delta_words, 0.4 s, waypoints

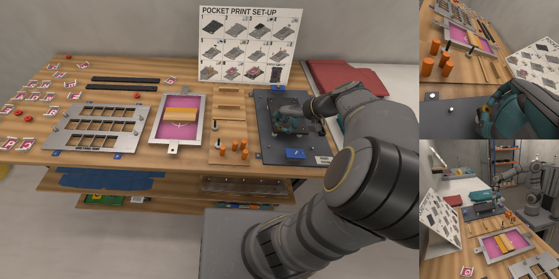R 236 470 384, -8 99 -8, -62 1 79, 6, tips 15 25 90, 15 50 92, 6 38 53. Base. Head 3 54. Camera 543, 0 81 58, 100 0 0

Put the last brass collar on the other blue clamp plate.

R right 44 down 14 near 76 cw 1 close 6t501509495i502489494m500500500 B500500500
